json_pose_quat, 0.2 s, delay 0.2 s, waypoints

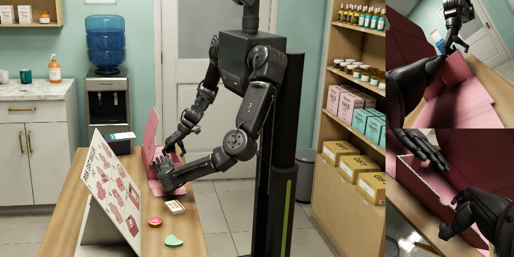R 318 -130 41, -3 0 -100, 100 -3 -3, 33, tips 13 6 96, 13 67 94, 6 37 60, -9 34 51, -18 32 47. L 379 -2 12, -19 -59 -78, 0 80 -60, 22, tips 38 -90 63, 23 -121 81, 4 -129 86, -15 -122 82, -33 -103 72. Base. Camera 802 1561 768, -30 -90 -32, -95 31 1
{"right": {"position": [0.318, -0.130, 0.041], "rotation": [0.010, -0.717, -0.697, 0.011], "gripper": 0.033, "thumb": [0.013, 0.006, 0.096], "index": [0.013, 0.067, 0.094], "middle": [0.006, 0.037, 0.060], "ring": [-0.009, 0.034, 0.051], "little": [-0.018, 0.032, 0.047]}, "left": {"position": [0.379, -0.002, 0.012], "rotation": [0.091, -0.029, -0.944, 0.316], "gripper": 0.022, "thumb": [0.038, -0.090, 0.063], "index": [0.023, -0.121, 0.081], "middle": [0.004, -0.129, 0.086], "ring": [-0.015, -0.122, 0.082], "little": [-0.033, -0.103, 0.072]}, "base": [0.000, 0.000, 0.000]}

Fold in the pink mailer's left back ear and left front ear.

{"right": {"position": [0.317, -0.132, 0.075], "rotation": [0.008, -0.718, -0.696, 0.009], "gripper": 0.059, "thumb": [0.013, -0.010, 0.103], "index": [0.013, 0.089, 0.104], "middle": [0.006, 0.037, 0.062], "ring": [-0.008, 0.033, 0.058], "little": [-0.018, 0.033, 0.050]}, "left": {"position": [0.375, -0.002, -0.002], "rotation": [0.092, -0.027, -0.946, 0.309], "gripper": 0.029, "thumb": [0.045, -0.083, 0.069], "little": [-0.036, -0.099, 0.077]}}
